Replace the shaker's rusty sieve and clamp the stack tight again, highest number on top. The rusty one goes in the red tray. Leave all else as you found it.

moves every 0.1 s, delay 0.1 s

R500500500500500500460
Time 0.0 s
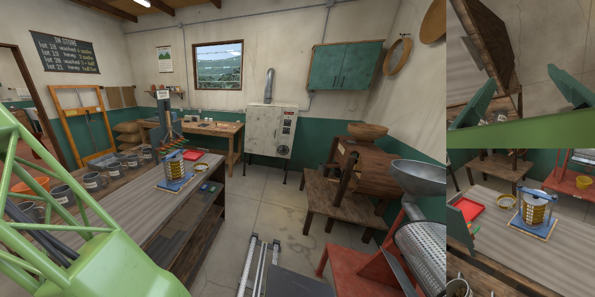C522 R302621319500600500462500407104e398498300 E432522

R500493500500500500460
R500482500500500500460
R502476501500508500460
R502476501500521500464
R503478502500529500500
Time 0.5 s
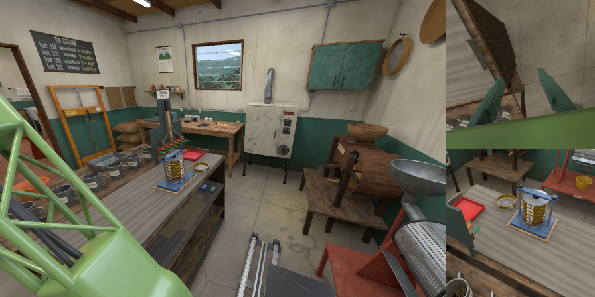C522 R302612320500600500449500414050e402495299 E432522

R504480502500533500500
R506481503500535500500
R506482505500535500500
R508482506500535500500
R510484507500535500500
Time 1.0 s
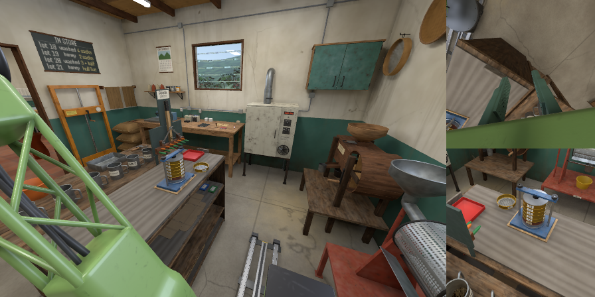C522 R305601322500600500407500464042e409492299 E432522

R512485507500535500500
R513487508500535500500
R513490509500533500500
R513493509500531500500
R513496509500529500500
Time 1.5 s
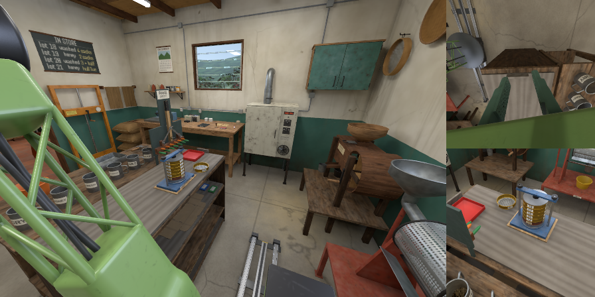C522 R312595326500600500403500522042e415489300 E432522

R513499508500527500500
R513501508500527500500
R512503508500527500500
R512506507500526500500
R511509506500525499500
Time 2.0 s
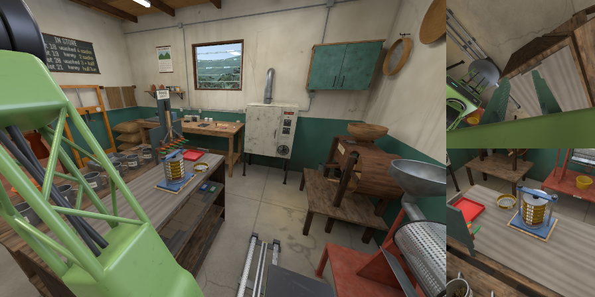C522 R319596330500600500428500569042e421487301 E432522

R508512505500520500500
R505515504500512500500
R504511502500506500500
hold
hold
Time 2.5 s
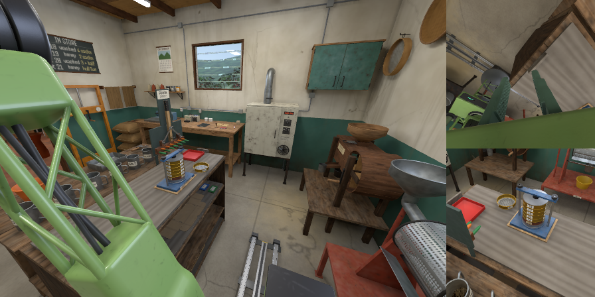C522 R322602332500600500449500586042e421486302 E432522

hold
hold
B500497496
B500488487
B500477474
B501465462
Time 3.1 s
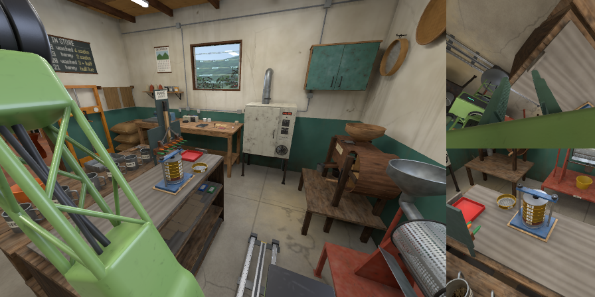C522 R322601332500600500448500586042e422486302 E432522

B502456451
B503448443
B506443437
B510440433
B513440432
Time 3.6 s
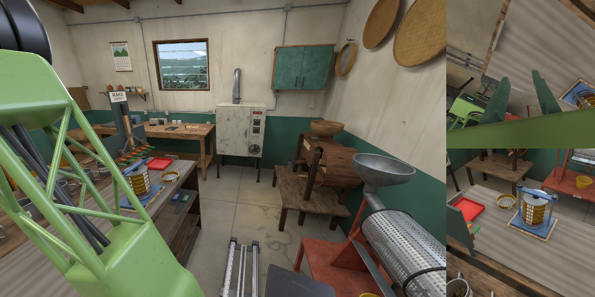C522 R322601332500600500448500586042e423486308 E432522

B516442434
B518446438
B518453444
B517462453
B514472464
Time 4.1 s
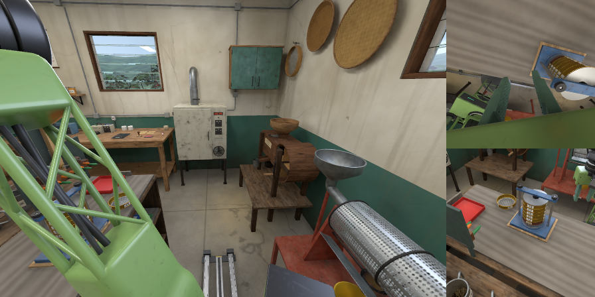C522 R322602332500600500448500586042e422486305 E432522

B510482476
B505492489
hold
hold
hold
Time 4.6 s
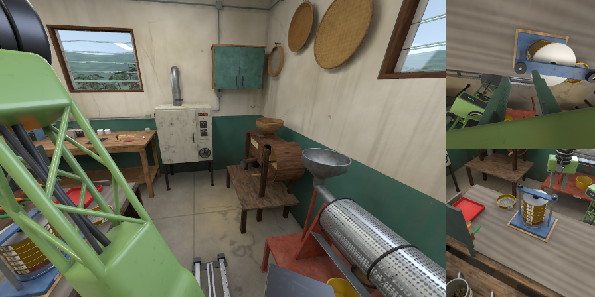C522 R322601332500600500448500586042e421486302 E432522

hold
hold
E504501
E521504
E550509
E584515
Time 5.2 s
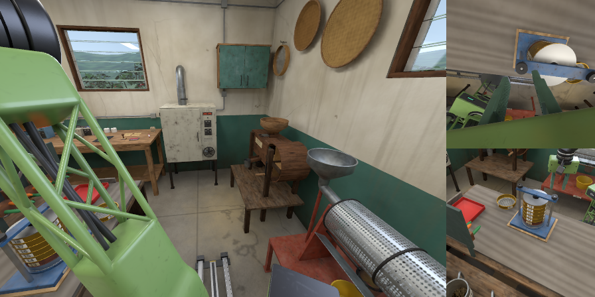C523 R332601346500600500455500590042e428486308 E436523

E613521
E632524
E637525
E629524
E607520
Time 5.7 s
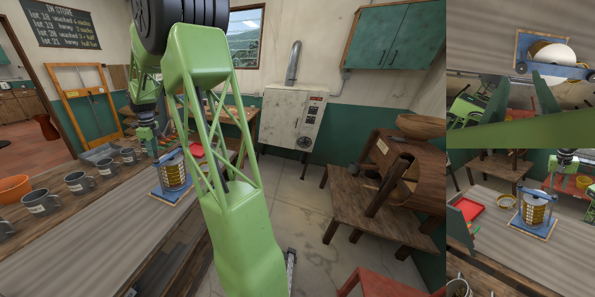C529 R429598418500600500514500599042e487483332 E471529

E574514
hold
hold
hold
hold
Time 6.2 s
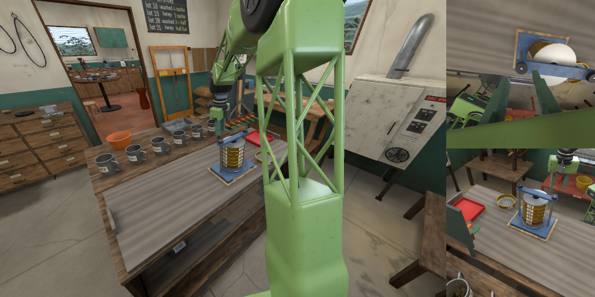C533 R495597429500600500546500589042e521482329 E490533

hold
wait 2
R500509501
R500519501
R500524501
R501523500
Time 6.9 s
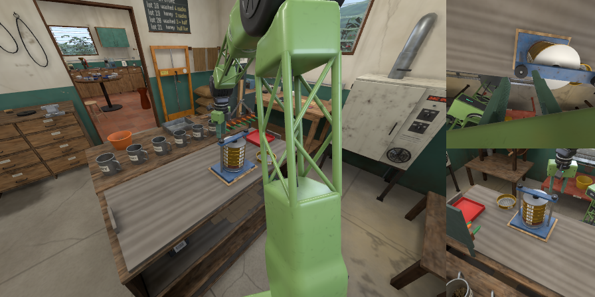C533 R495603430500600500546500589042e520483331 E490533

R501521500
R500519501
R500512500
hold
hold
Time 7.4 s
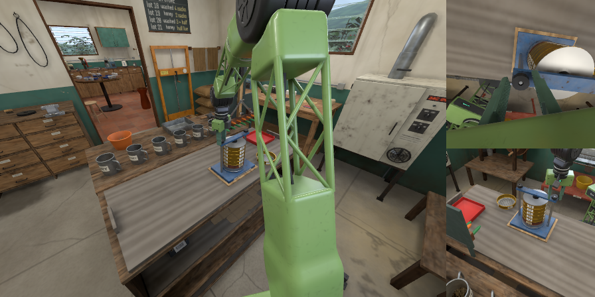C533 R495612430500600500546500589042e519485336 E490533

R500499500500500500460
R500500500500500500460
R500500500500500500461
hold
hold
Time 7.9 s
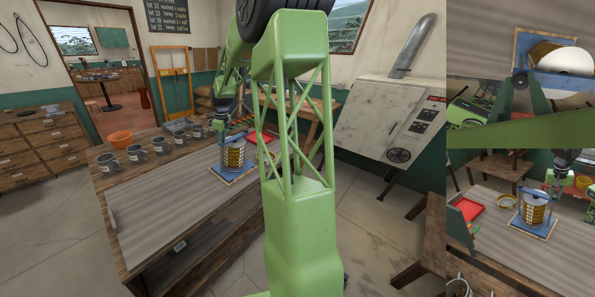C533 R495612430500600500546500589027e519485336 E490533

hold
hold
hold
R500499500500483500500
R500499500500465500500
R500499500500460500500
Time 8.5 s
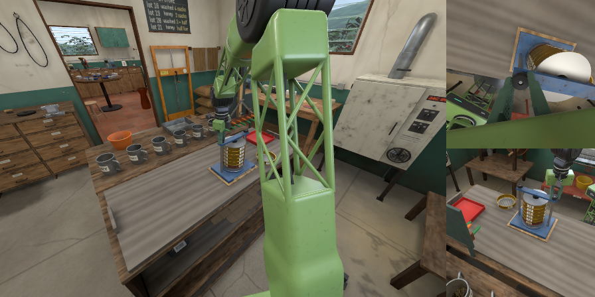C533 R495612430500600500521500598027e519485336 E490533

R500499500500460500500
R500499500500460500500
R500499500500460500500
R500499500500460500500
R500499500500460500500
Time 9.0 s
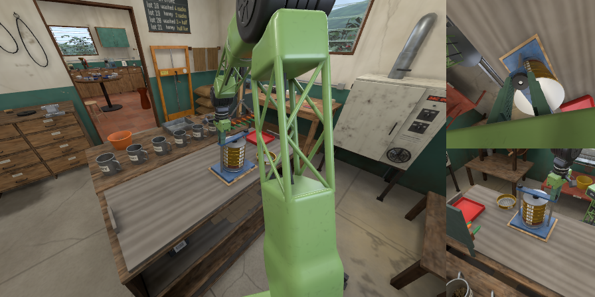C533 R495612430500600500453500588027e519485336 E490533

R500499500500459500500
R500499500500459500500
R500499500500460500500
R500499500500460500500
R500499500500460500500
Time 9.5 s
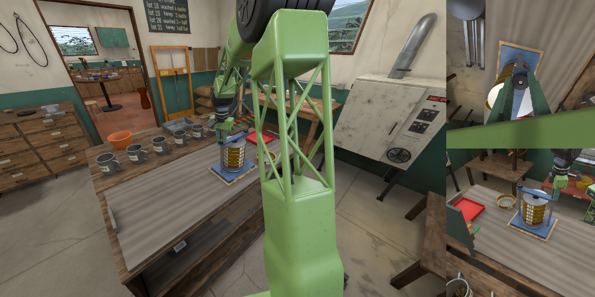C533 R495612430500600500405500530027e519485336 E490533

R500498500500460500500
R500498500500460500500
R500498500500460500500
R500498500500460500500
R500498500500460500500
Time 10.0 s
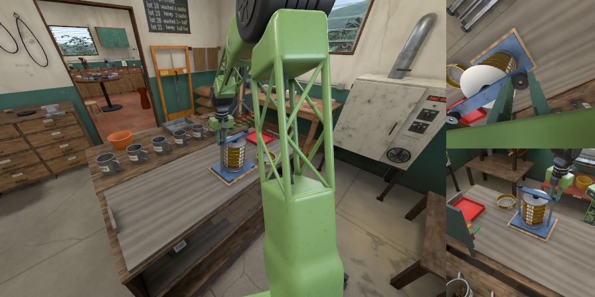C533 R495612430500600500411500455027e519485336 E490533

R500498500500460500500
R500498500500460500500
R500498500500459500500
R500498500500459500500
R500498500500460500500
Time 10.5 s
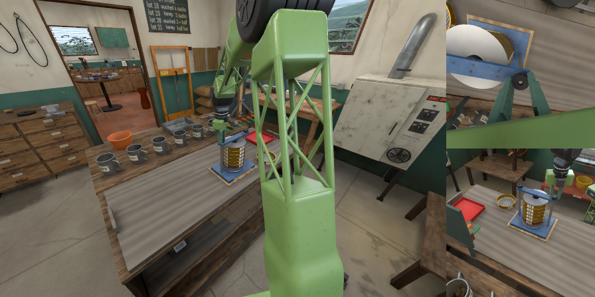C533 R495612430500600500469500405027e519485336 E490533

R500498500500460500500
R500498500500460500500
R500498500500460500500
R500498500500460500500
R500498500500460500500
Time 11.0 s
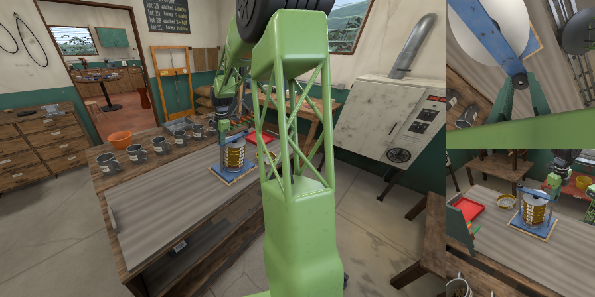C533 R495612430500600500551500414027e519485336 E490533

R500498500500460500500
R500498500500460500500
R500498500500460500500
R500497500500459500500
R500497500500459500500
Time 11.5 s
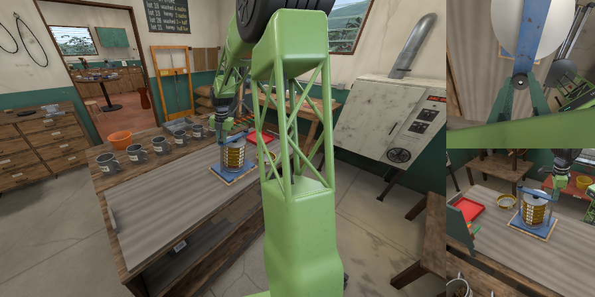C533 R495612430500600500597500475027e519485336 E490533

R500497500500465500500
R500497500500481500500
hold
hold
R500497500500500500510
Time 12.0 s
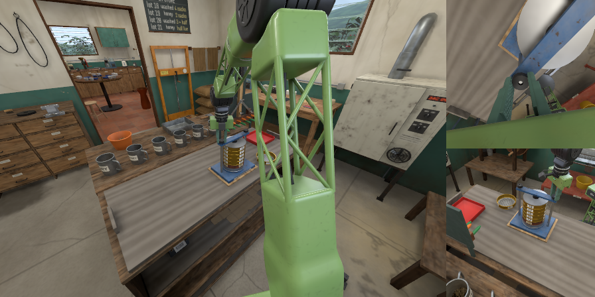C533 R495612430500600500600500507027e519485336 E490533

hold
hold
hold
hold
R500501500500512500500
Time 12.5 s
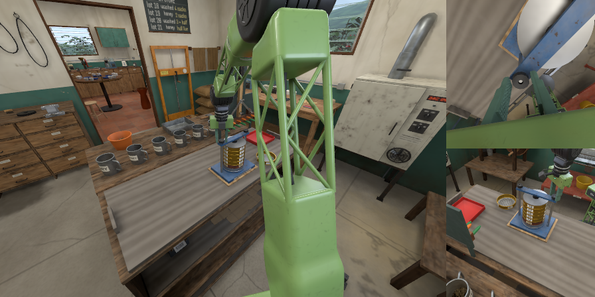C533 R495611430500600500600500507037e519485336 E490533

R500501500500528500500
R500500500500537500500
R500500500500539500500
R500500500500539500500
R500500500500539500500
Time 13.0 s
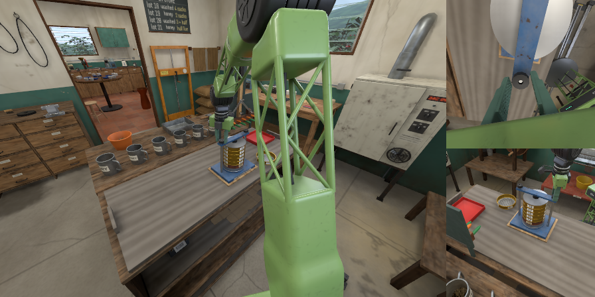C533 R495611430500600500583500444037e519485336 E490533

R500500500500539500500
R500500500500539500500
R500500500500539500500
R500500499500539500500
R500500500500539500500
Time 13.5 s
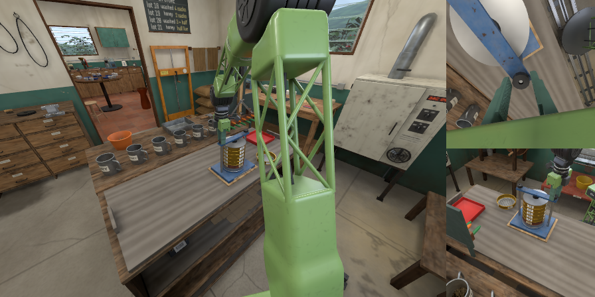C533 R495611430500600500529500404037e519485336 E490533

R500500500500539500500
R500500500500539500500
R500500500500538500500
R500500500500538500500
R500500500500539500500
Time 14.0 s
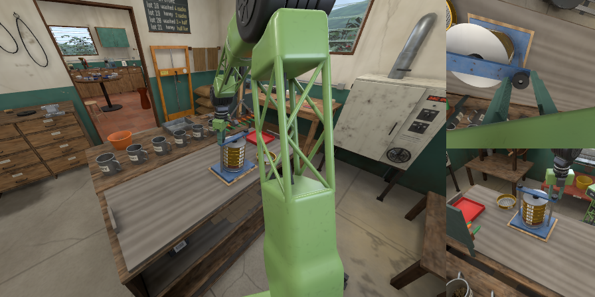C533 R495611430500600500456500410037e519485336 E490533

R500500500500539500500
R500501500500539500500
R500500500500539500500
R500500500500539500500
R500500500500539500500
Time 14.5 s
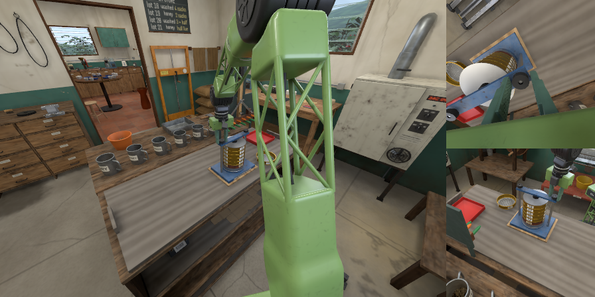C533 R495611430500600500406500465037e519485336 E490533

R500500500500539500500
R500500500500539500500
R500500500500539500500
R500500500500539500500
R500500500500539500500
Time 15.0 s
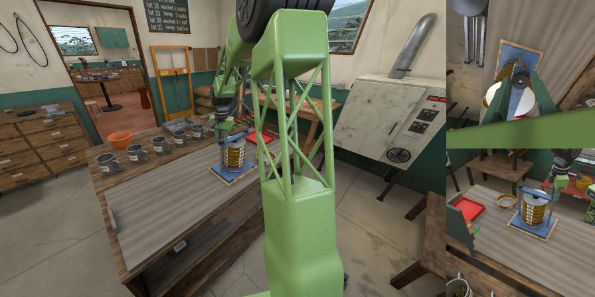C533 R495611430500600500408500539037e519485336 E490533

R500500500500539500500
R500500500500539500500
R500500500500539500500
R500500500500539500500
R500500500500538500500
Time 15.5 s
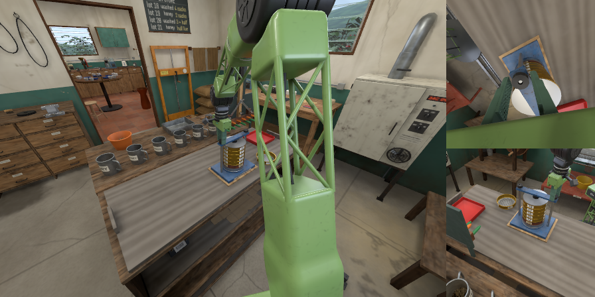C533 R495611430500600500467500594037e519485336 E490533

R500500500501538500500
R500500500500539500500
R499500500500539500500
R500501501500539500500
R500500499500539500500
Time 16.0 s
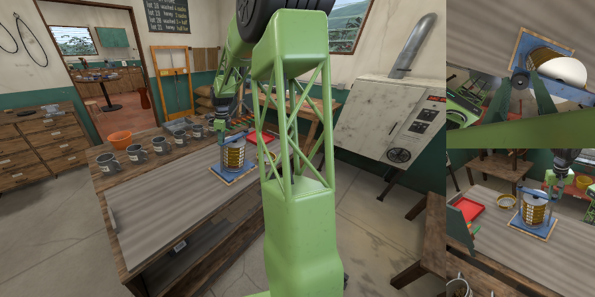C533 R495611430500600500533500595037e519485336 E490533

R500500500500533500500
R500500500500517500500
hold
R500500500
R499500500500500500500
R500500500
R500500500500500500463
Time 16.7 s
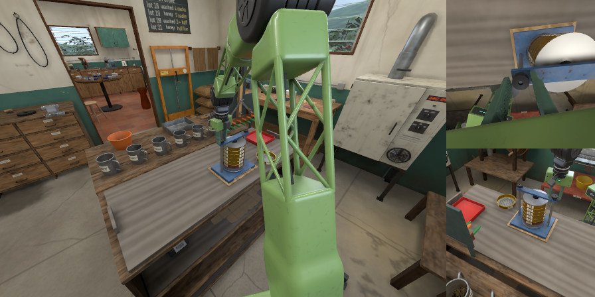C533 R495612430500600500565500576037e519485336 E490533

hold
hold
hold
hold
hold
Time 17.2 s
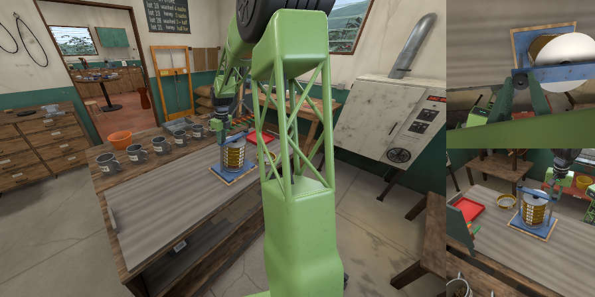C533 R495612430500600500566500576027e519485336 E490533

R500500500500494500500
R500500500500478500500
R500500500500466500500
R500499500500462500500
R500499500500461500500
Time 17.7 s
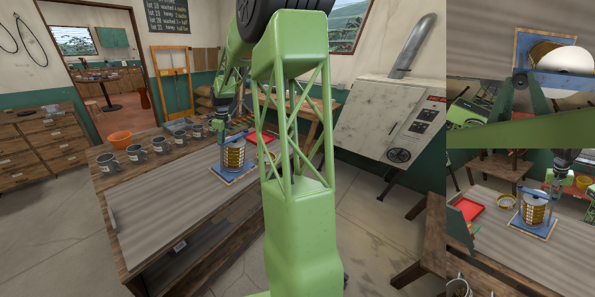C533 R495612430500600500541500591027e519485336 E490533

R500499500500461500500
R500499500500461500500
R500499500500461500500
R500499500500461500500
R500499500500461500500
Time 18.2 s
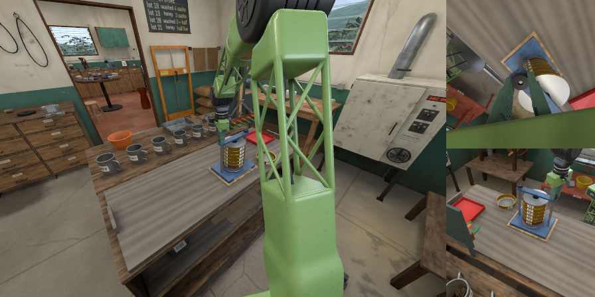C533 R495611430500600500460500592027e519485336 E490533

R500499500500461500500
R500499500500461500500
R500499500500461500500
R500499501500461500500
R500499501500461500500
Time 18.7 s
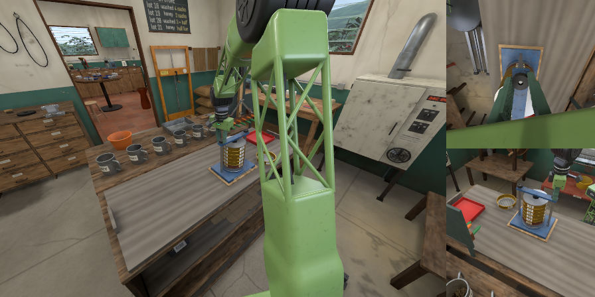C533 R495611430500600500411500546027e519485336 E490533

R500499501500461500500
R500499501500461501500
R500499501500461501500
R500499500500461500500
R499499500500461500500
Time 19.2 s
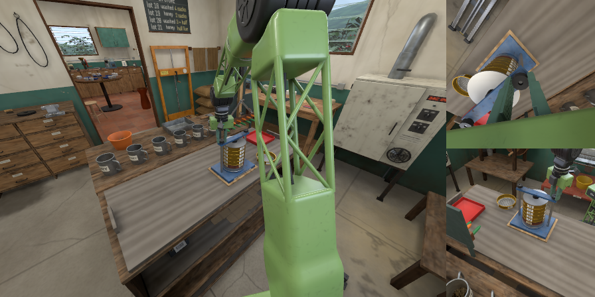C533 R495611430500600500404500473027e519485336 E490533

R499498500500461501500
R500498501500461500500
R500498500500461500500
R500498500500461500500
R499498500500461500500
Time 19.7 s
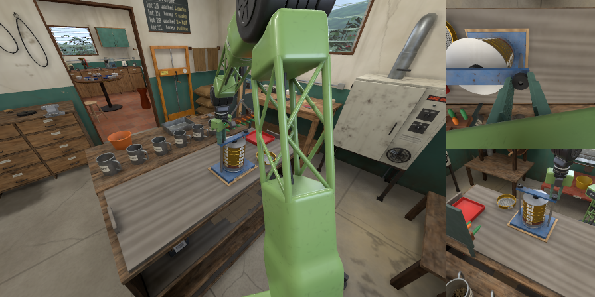C533 R495611430500600500455500411027e519485336 E490533

R499498500500461500500
R499498500500461500500
R500498500500461500500
R500498500500461500500
R499498500500461500500
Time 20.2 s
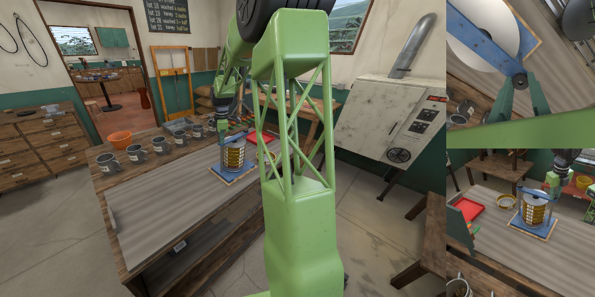C533 R495611430500600500529500404027e519485336 E490533

R499498500500461500500
R499498500500461500500
R500498500500461500500
R500498500500461500500
R500498500500461500500
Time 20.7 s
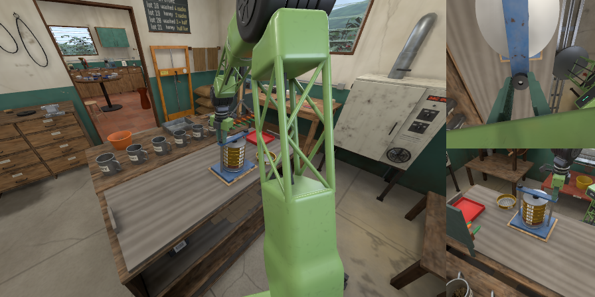C533 R495611430500600500583500444027e519485336 E490533

R500498500500461500500
R500498500500463500500
R500498500500476500500
R500498500500491500500
hold
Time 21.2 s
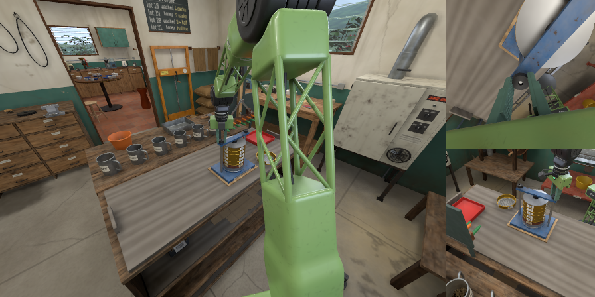C533 R495611430500600500600500507027e520485336 E490533

hold
R500498500500500500510
hold
hold
hold
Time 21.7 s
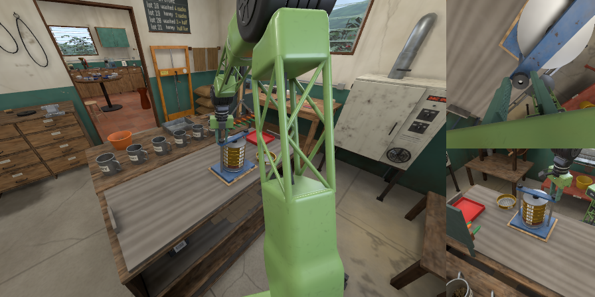C533 R495611430500600500600500508037e520485336 E490533

R500500500500508500500
R500500499500524500500
R500500500500535500500
R500500500500538500500
R500500500500539500500
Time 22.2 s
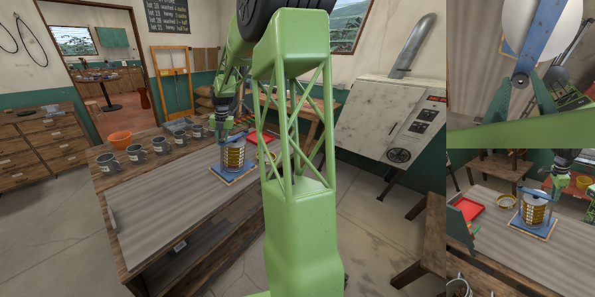C533 R495611430500600500595500469037e520485336 E490533

R500500500500539500500
R500500500500539500500
R500500500499539500500
R500500500499539500500
R500501500500539500500
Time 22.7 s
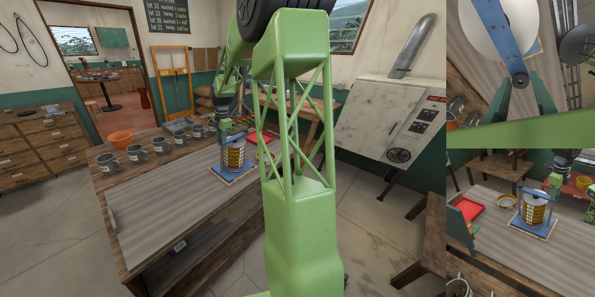C533 R495611430500600500541500409037e520485336 E490533

R500500499500539500500
R500500500500539500500
R500500501500539500500
R500500500500539500500
R500500500500539500500
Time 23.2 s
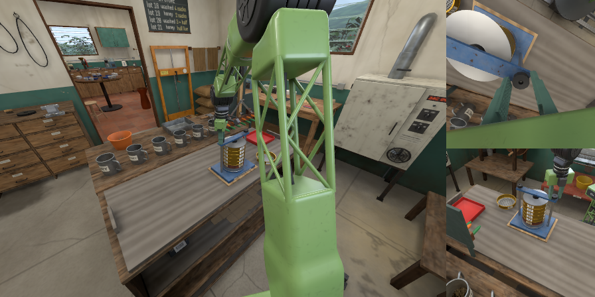C533 R495611430500600500467500406037e520485336 E490533

R500500500500539500500
R500500500500539500500
R500500500500539500500
R500500500500538500500
R500500500500538500500
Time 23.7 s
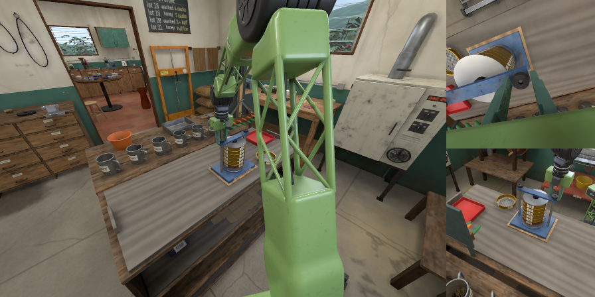C533 R495611430500600500411500454037e520485336 E490533

R500500500500539500500
R499501500500539500500
R500500500500539500500
R500500500500539500500
R500500500500539500500
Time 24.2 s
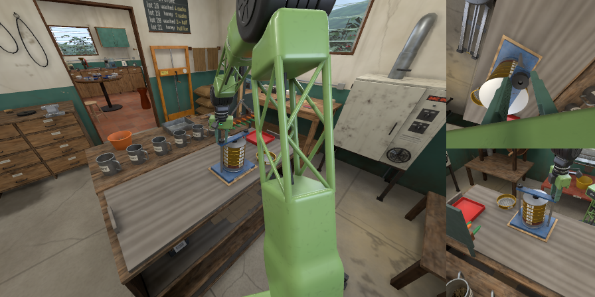C533 R495611430500600500402500520037e519485336 E490533

R500500500500539500500
R500500500500539500500
R500500500500539500500
R500500500500539500500
R500500500500539500500
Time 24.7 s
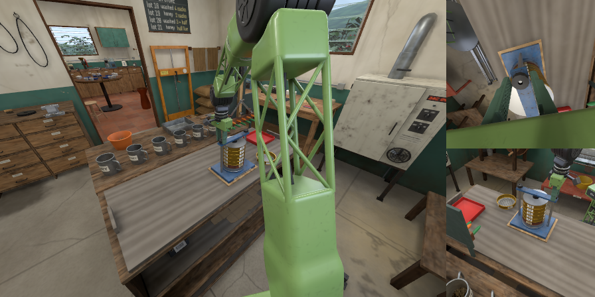C533 R495611430500600500442500582037e519485336 E490533

R500500500500539500500
R500500500500539500500
R500500500500539500500
R500500500500539500500
R500500500500539500500
